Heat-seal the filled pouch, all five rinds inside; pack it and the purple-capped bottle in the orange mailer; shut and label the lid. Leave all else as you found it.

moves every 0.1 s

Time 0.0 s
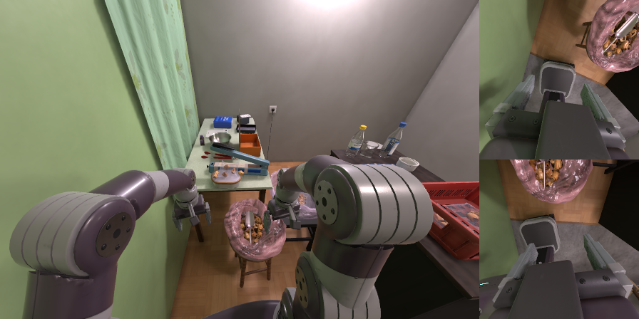C535 R537637337500600499596500529094e537537283 L458638339500600501596500529094e451547279 E484535

R499500501 L499500501
R499497500 L499498500
R499491500e500491500 L499491500e501491500
R499482501e500482501 L499483501e501482500
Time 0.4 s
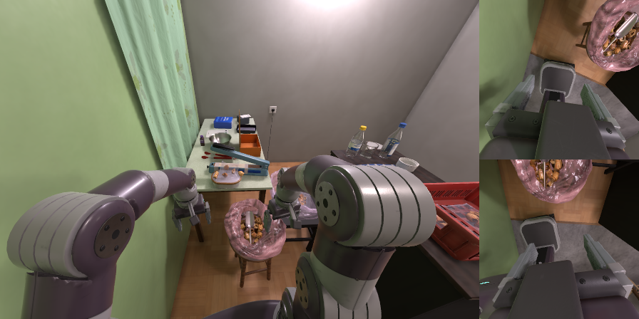C535 R537637337500600499596501529094e537539282 L458637339500600501596500529094e451548279 E484535

R498476501e500477500 L499476501e500477500
R498474501e500478498 L499475501e500478499
R499476500e500478499 L499476500e500478499
R499478501e500478500 L499478500e501478500
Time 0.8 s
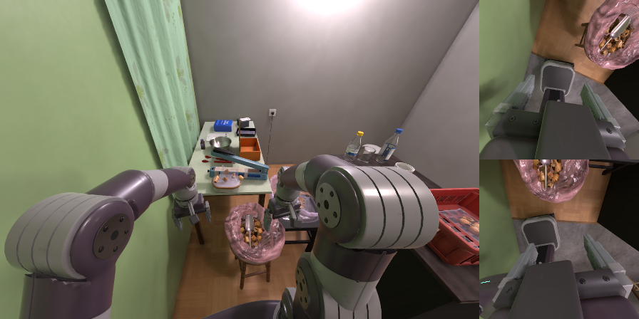C535 R537636337500600499596501529094e537538282 L458636339500600501596500529094e450548278 E484535

R499482501e500479503 L498482501e501479502
R498489501e500484505 L498490501e501485503
hold
hold
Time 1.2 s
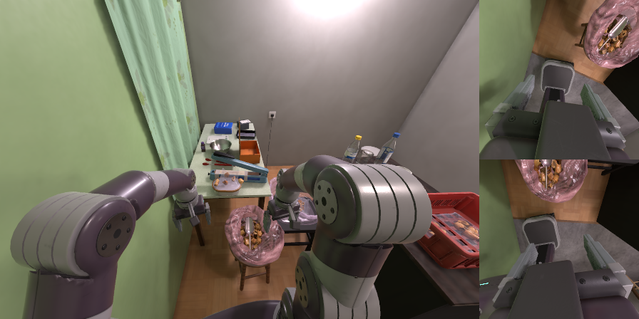C535 R537638337500600499596501529094e537537283 L458638339500600501596500529094e451547279 E484535

hold
hold
hold
B504498496
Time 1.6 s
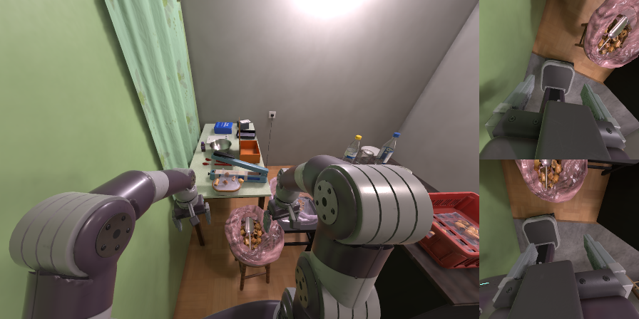C535 R537637337500600499596501529094e537537283 L458637339500600501596500529094e450547279 E484535

B515493485
B528485471
L499503506 B541478458
B548474451
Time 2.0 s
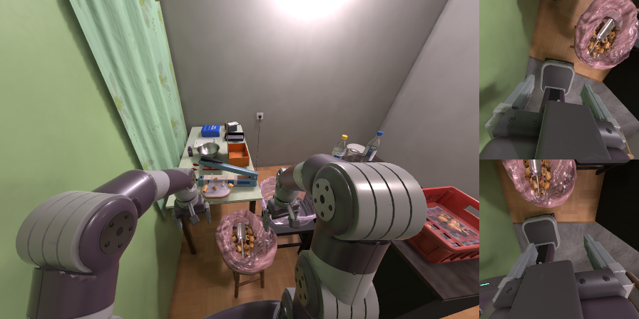C535 R537637338500600499596500529094e536538283 L457638341500600501596500529094e449547277 E484535

B552472447
B549473449
B543476454
B533482465
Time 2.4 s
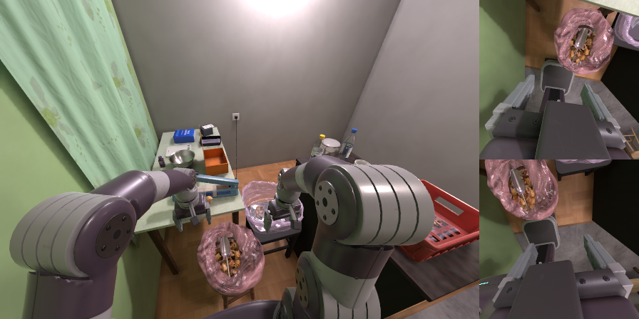C536 R538638336499600499596501529094e537537280 L458638338500600501596500529094e450547274 E484535

B521489478
R498498497
hold
hold
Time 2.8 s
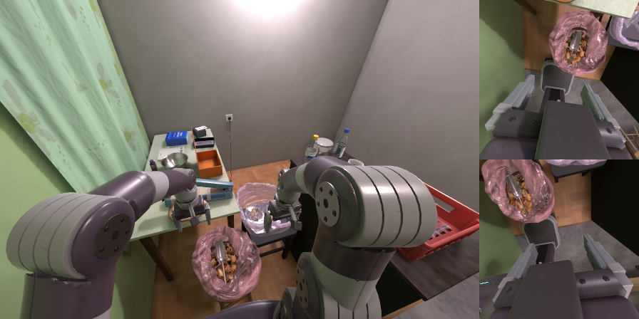C535 R538637336500600499596500529094e538537282 L458637338500600501596500529094e452547278 E484535

hold
hold
hold
hold
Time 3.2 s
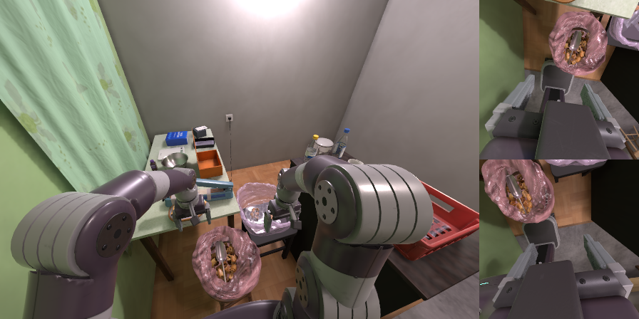C535 R538637336500600499596501529094e538537282 L458638339500600501596500529094e452547278 E484535

hold
E501500
E514508
E540524
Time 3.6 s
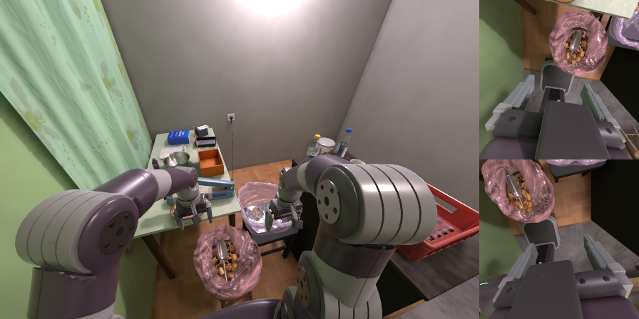C536 R540637336500600499596501527094e539537282 L461637340500600501596500527094e453547280 E485536

E567540
E580548
E571543
hold
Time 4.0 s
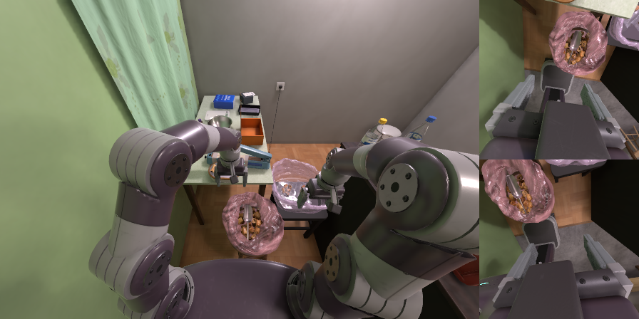C546 R570633321499600499600501497094e553533270 L496634349500600501600500497094e470543294 E502546

hold
hold
hold
hold
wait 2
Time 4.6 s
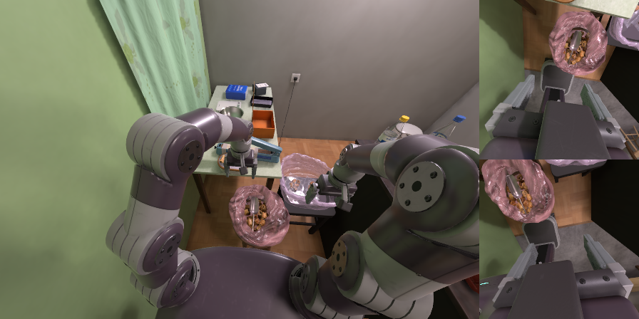C548 R575633318499600499600501492094e555533268 L502633350500600501600500492094e473542296 E505548

L506506518505495500492
L512513537511490500485
L515516546513488500500
L515516547514488500492
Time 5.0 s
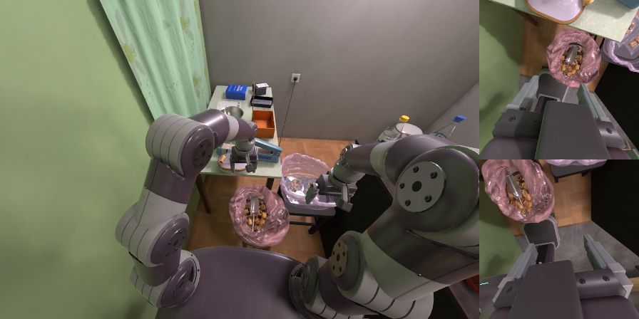C548 R575633318499600499600500492094e555533268 L505638362499599512600500503079e477547302 E505548

L514516547514488500500
L514515545514488500492
L514515545514488500500
L514516545514489500495
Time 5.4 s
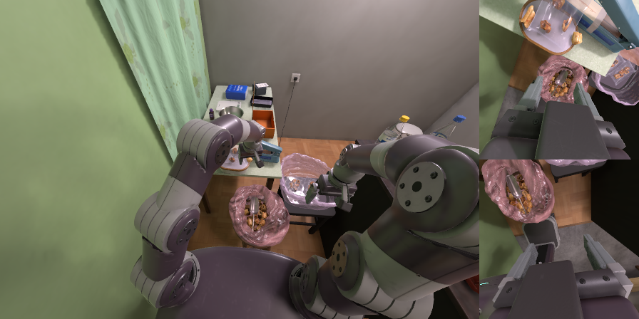C548 R575633318500600500600500492094e555533268 L511644381495596529598499521063e484556311 E505548

L511520542511491500500
L508523538509493499497
L505527533
L503529530503499500497
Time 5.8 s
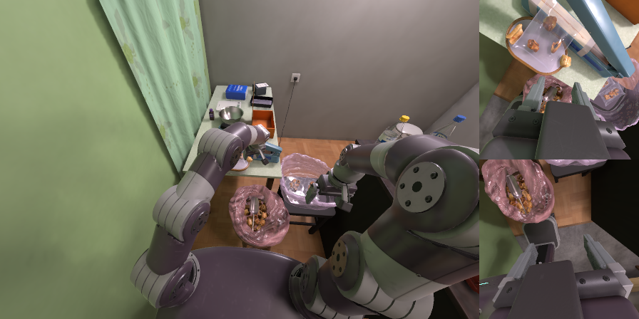C548 R574633318499600499600501492094e555533268 L515654397492592538595496530055e489569321 E505548

L501531528502500500500
L501530526
L500519516
L500506506
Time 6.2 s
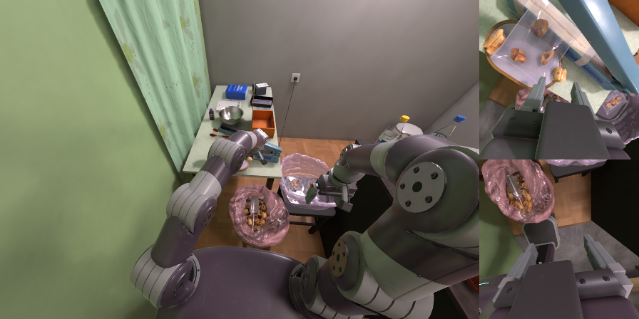C548 R574633318499600499600501492094e555533267 L516666406491592539595496531052e491583328 E505548

hold
hold
hold
L499500500
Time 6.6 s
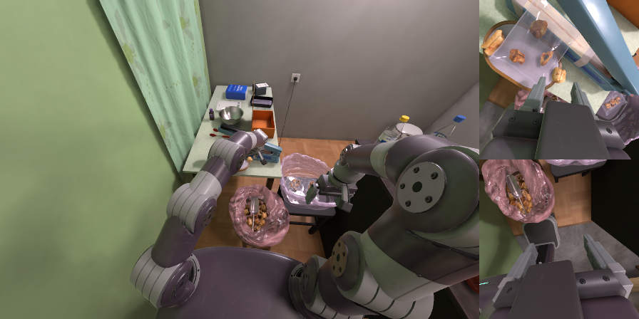C548 R574633318499600499600501492094e555533268 L516666407491591540595496530052e491583329 E505548

L498506502
L497516504
L496522506
L497521507
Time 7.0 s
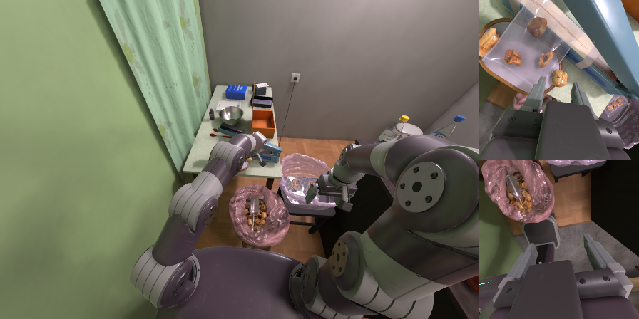C548 R574633318499600499600501492094e555533268 L515671409491591540595496530052e491588331 E505548

L498517506
L498515505
L498510504
L499505502
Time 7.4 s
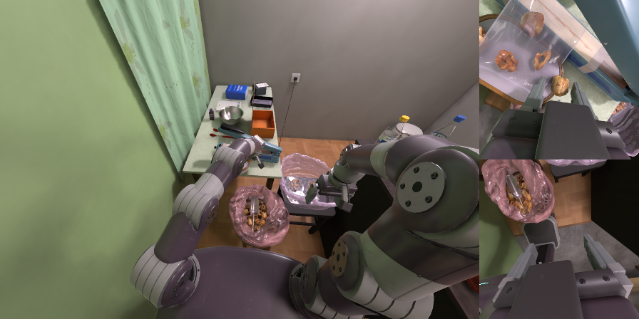C548 R574633318499600499600501492094e555533268 L514678411491591540595496530052e492595333 E505548

L499502500500500500497
hold
L499502500500500499497
hold
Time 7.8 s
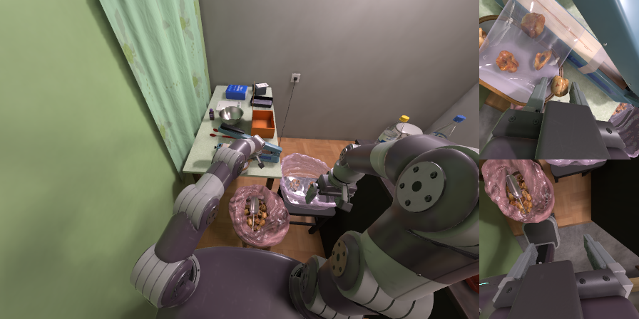C548 R575633318499600499600501492094e555533268 L514678412491591540595497530046e492595333 E505548

L499502499500500499497
hold
L499502499500500500497
hold
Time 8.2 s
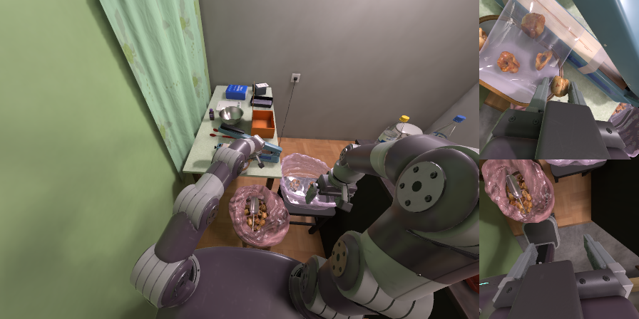C548 R575633318499600499600501492094e555533268 L514678412491591540595496531040e492595333 E505548

L499502499500500499497
hold
L499502499500500499497
hold
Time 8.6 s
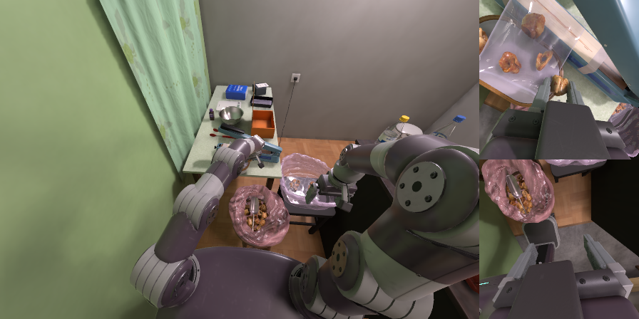C548 R575633318499600499600501492094e555533268 L514678412491591540595496531035e492595333 E505548

L500502499500500500497
hold
hold
hold
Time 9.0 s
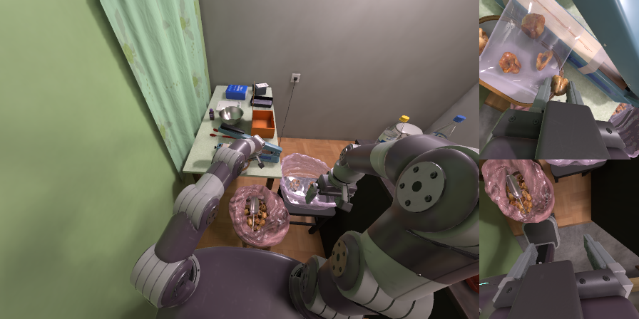C548 R575633318499600499600501492094e555533268 L514678412491591540595496531033e492595333 E505548

L501489493
L501475487
L499465485
L492467484500501499500
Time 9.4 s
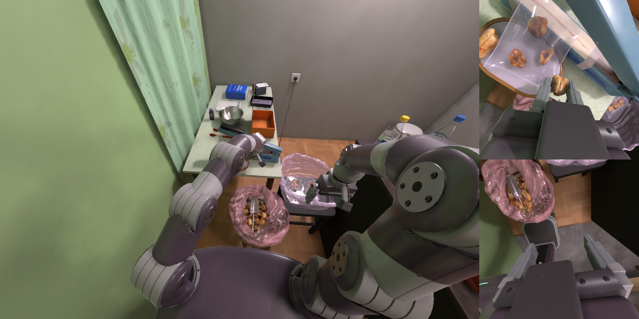C548 R574633318499600499600501492094e555533267 L514670408491591540595496530033e491586330 E505548

L479470486501502497500
L464475487501503497500
L454477488500504496500
L451479488500504496500
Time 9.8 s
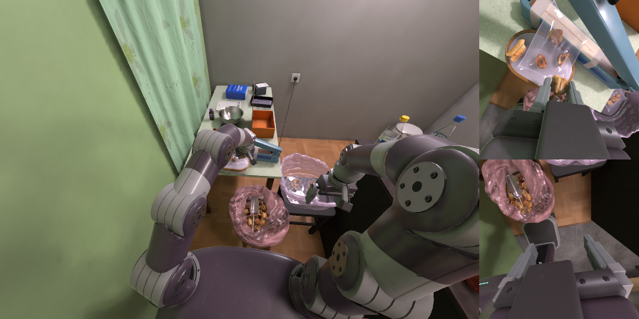C548 R574633318499600499600501492094e555533268 L502660403497591542596491526033e482570325 E505548

L450479488501504496500
L449479488501504496500
L449479488501504496500
L450479488501504496500
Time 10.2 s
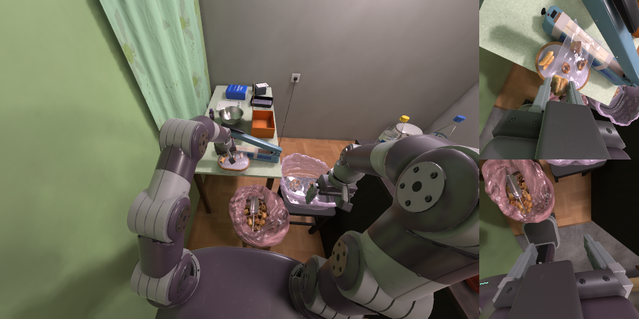C548 R575633318499600499600501492094e555533268 L482651398505590543597485520033e468558319 E505548

L450479488500504495500
L450479489501505495500
L450479489501505496500
L453480489501504496500
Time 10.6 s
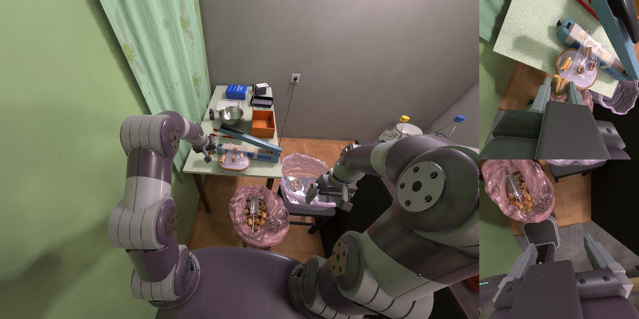C548 R575633318499600499600501492094e555533268 L462643394514589544597478513033e455552312 E505548

L470486493
L488494496
hold
hold
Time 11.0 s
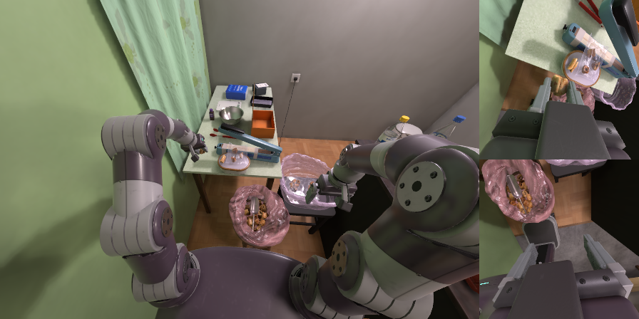C548 R575633318499600499600500492094e555533268 L454640392517588544596476511033e451550309 E505548

hold
hold
hold
L500499498
hold
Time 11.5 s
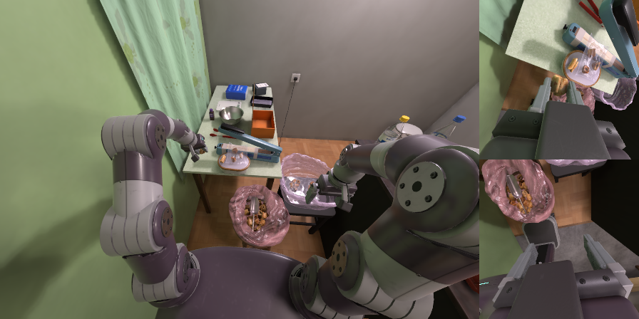C548 R575633318499600499600500492094e555533268 L454640392516588544596476512033e451550309 E505548

hold
hold
R500500500
R499500506502503500500
R496501517504508501500
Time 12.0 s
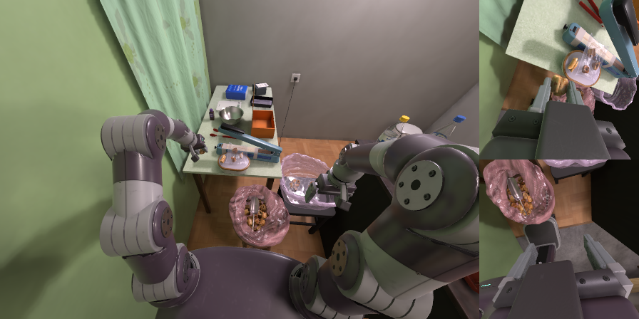C548 R574633320499600501599501489094e555533268 L454640392516588544596476512033e451550309 E505548

R492503530507513502500
R488504543509519503500
R484505555512525505500
R478506565514531508500
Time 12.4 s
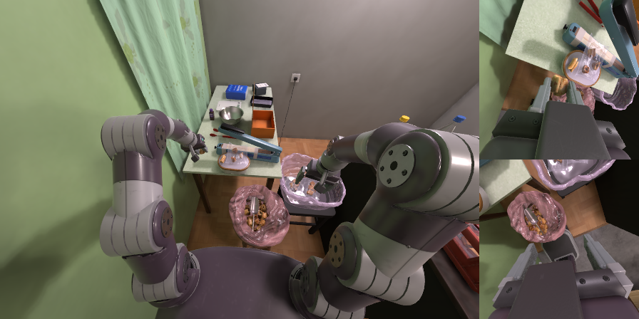C548 R569635340497599515591509461094e557535277 L454640392516588544596476512033e451550309 E505548

R472507572516535511500
R465508578517539515500
R458509582518542519500
R451510581517545523500
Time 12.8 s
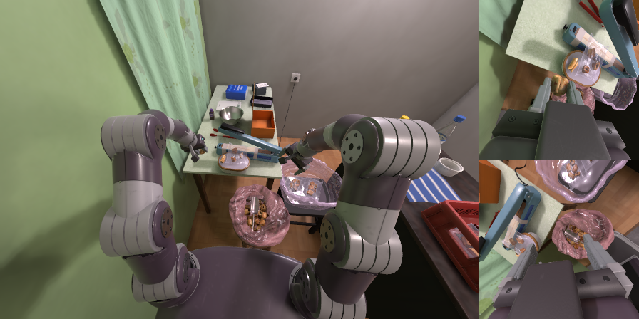C548 R553639372491592539552537423094e555541294 L454640392516588544596476512033e451550309 E505548

R446512578516546527500
R441513572516547531500
R439514564515546534500
R438515555513544535500
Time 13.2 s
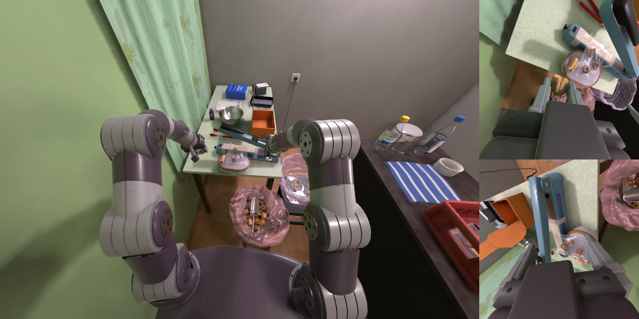C548 R530647400489578562474558423094e545554311 L454640391516588544596476512033e451550309 E505548

R439515546512542536500e465540526
R442515536511539537500e464541519 Le500501501
R446516527511535536500
R453517518509531533500
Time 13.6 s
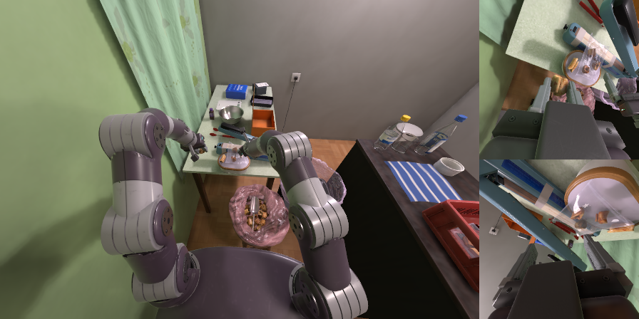C548 R508654414492563577416537461094e531569319 L454639391516588544596476512033e452549308 E505548

R460517510508527530500
R468515504507522526500
R475513501506518522500
R481510499505513516500
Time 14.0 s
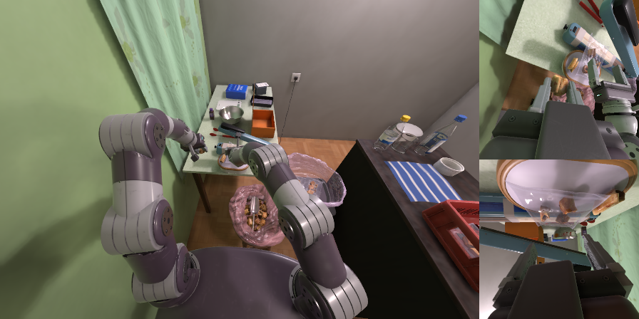C548 R495661416497555584401507492094e520581321 L454639391516588544596476512033e452549309 E505548

R489507498503508510500
R495502499501504505500
hold
hold
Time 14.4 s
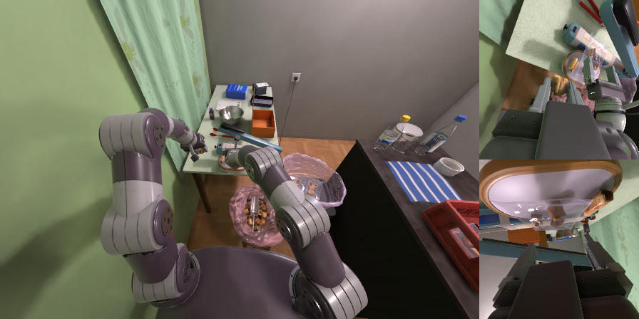C548 R493662416498553584400500497094e518584321 L454639391516588544596476512033e452549309 E505548

hold
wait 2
R501497498
hold
hold
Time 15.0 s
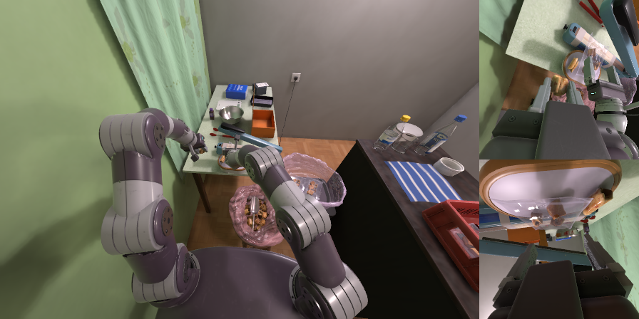C548 R493661416498553584400500497094e518584321 L454639391516588544596476512033e452549309 E505548

hold
R501506507498499500497
R501513515496499500496
R502518519495499500497
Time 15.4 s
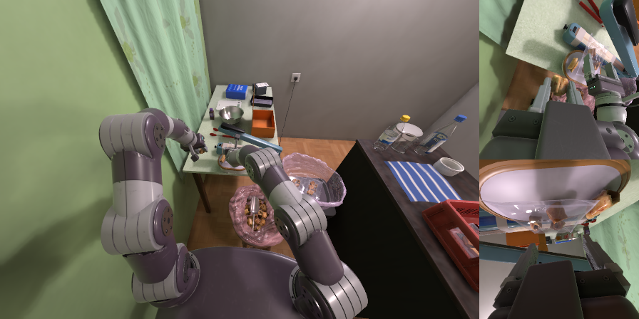C548 R493665420497557582400500496088e518587323 L454639391516588544596476512033e452549309 E505548

R502517519494499500500
R501515516496498501497
R500512512498498501500
R500510510499499500497
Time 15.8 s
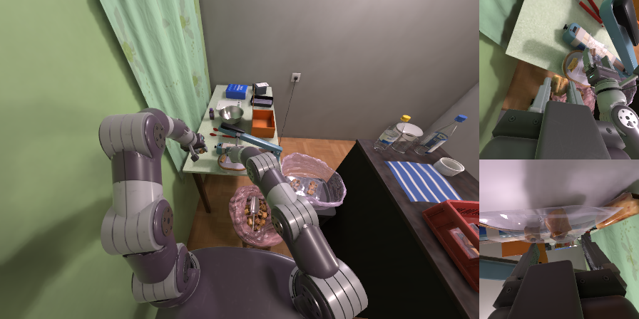C548 R493671426495561579400500494082e519596328 L454639391516588544596476512033e452549308 E505548

R500509509
R500509508500500500497
R500508507
R501505504500500501497
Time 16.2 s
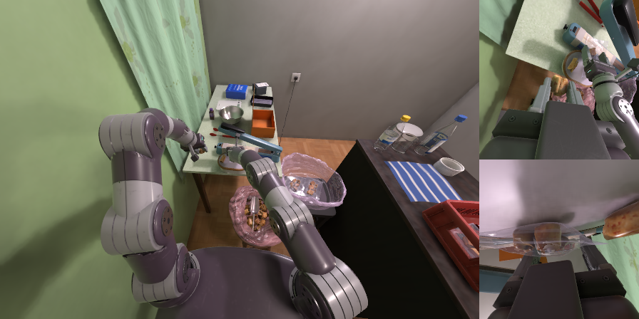C548 R492676430495561579400500494076e519604329 L454639391516588544596476512033e452549308 E505548

hold
R501498499501500500497
hold
R501498498500500500497
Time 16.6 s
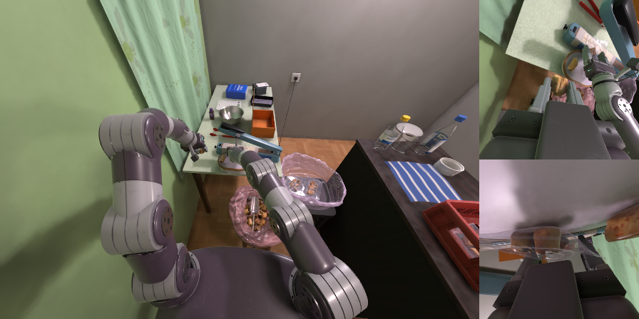C548 R492676430495561579400500494070e519605330 L454639391516588544596476512033e452549308 E505548

hold
R501499499500500500497
hold
R501499498500500500497
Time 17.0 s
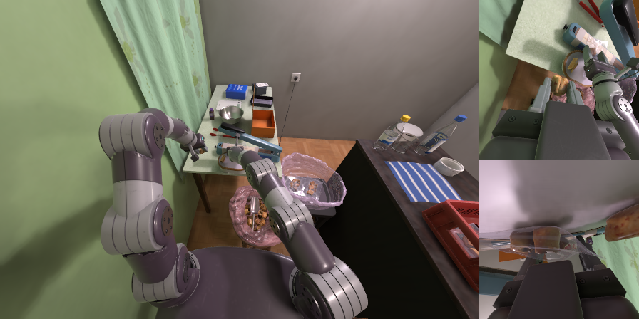C548 R492676430495561579400500494064e519606329 L454639391516588544596476512033e452549308 E505548

hold
R501499498500500500497
hold
R501499499501500500497
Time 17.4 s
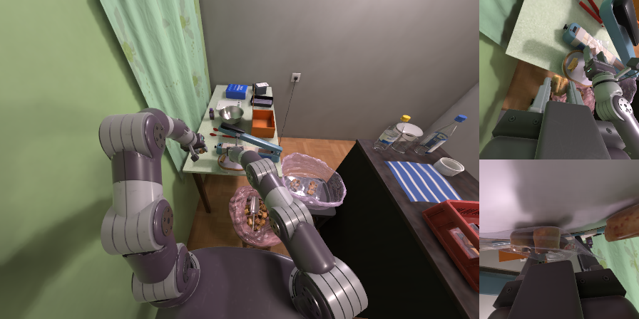C548 R492676430496561579400500494058e519605329 L454639391516588544596476512033e452549308 E505548

hold
R501498498500500501497
R501498498
R501499499500500500497
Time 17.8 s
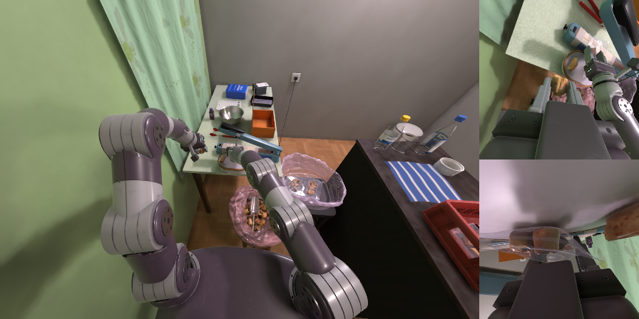C548 R492676430495561579400499494052e519605330 L454639391516588544596476512033e452549308 E505548

hold
R501499498500500500497
hold
R501498498500500500497
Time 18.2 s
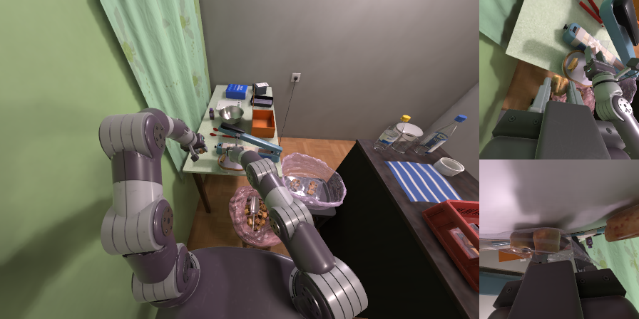C548 R492676430495561579400500494046e519605330 L454639391516588544596476512033e452549308 E505548

hold
R501499499500500500497
hold
R501499498500500500497
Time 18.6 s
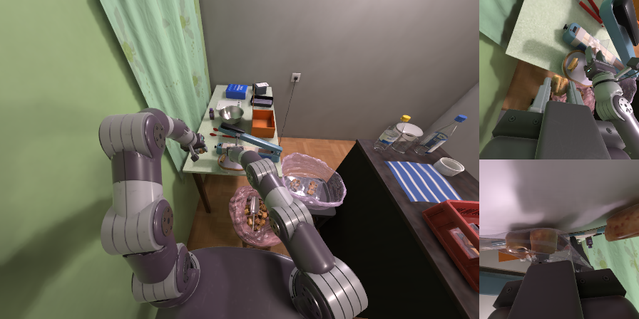C548 R492676430495561579400500494041e519606330 L454639391516588544596476512033e452549308 E505548

hold
hold
hold
hold
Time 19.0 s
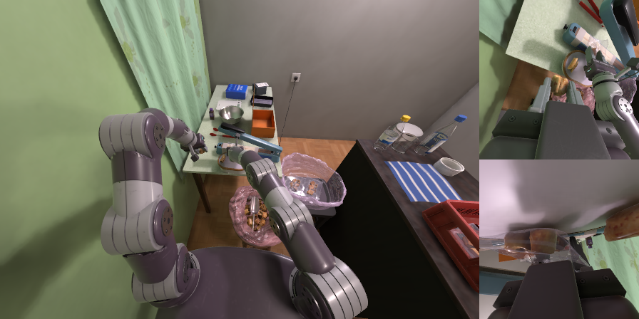C548 R492676430495562579400500494041e519605329 L454639391516588544596476512033e452549308 E505548

hold
hold
R500493493503498499500
R499487488506496498500
R497483484507495498500
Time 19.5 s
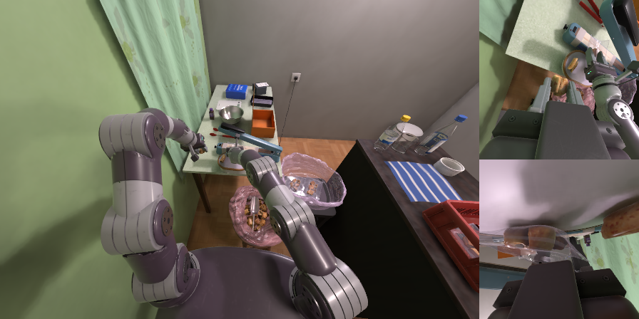C548 R492673428494558581400502492041e519601328 L454639391516588544596476512033e452549308 E505548

R497484483506494497500
R498484484506494497500
R499484485506495497500
R498484485507495497500
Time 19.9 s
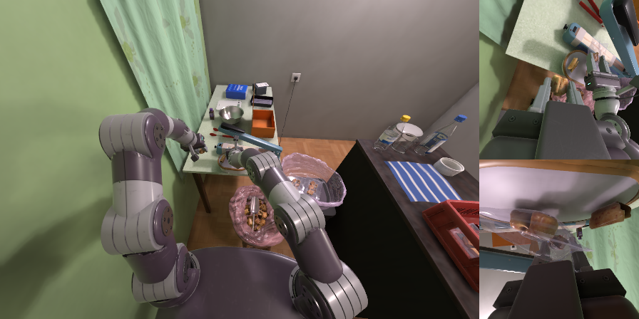C548 R491667422490551585402507484041e519592325 L454639391516588544596476512033e452549309 E505548

R498485485507494497500
R499487486508494498500
R500488487510494498500
R501489488511494497497
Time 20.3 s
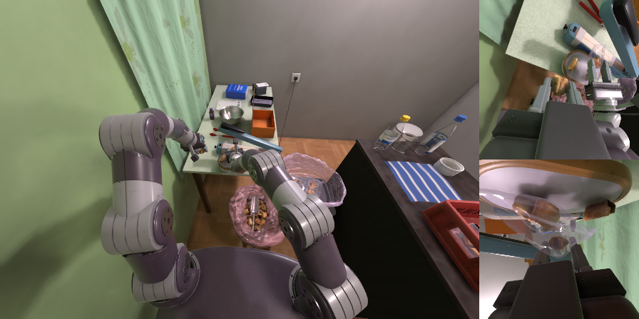C548 R490662416484541590404513477040e520587321 L454639391516588544596476512033e452549309 E505548

R501490489512494497496
R501490489513495498508
R501490489513495499500
R501490489513495500500
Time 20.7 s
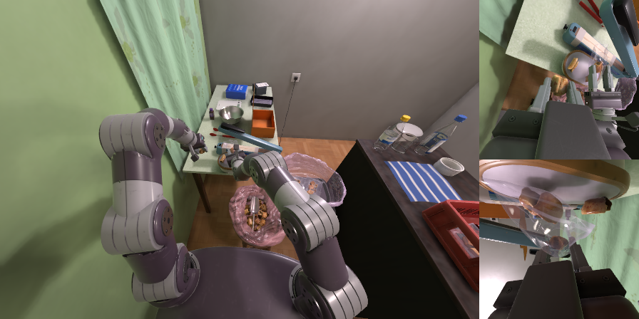C548 R490658412478526594406521472039e521588320 L454639391516588544596476512033e452549309 E505548

R502490490514496501500
R502490490515497502500
R502491491515497503500
R502491491516497503500
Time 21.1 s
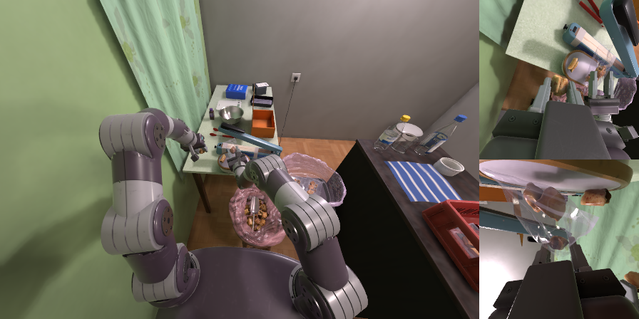C548 R491654408472506596407524472039e522592320 L454639391516588544596476512033e452549309 E505548

R502490491516498503500
R502490490516498504500
R502490488516498504500
R503491485516498505500
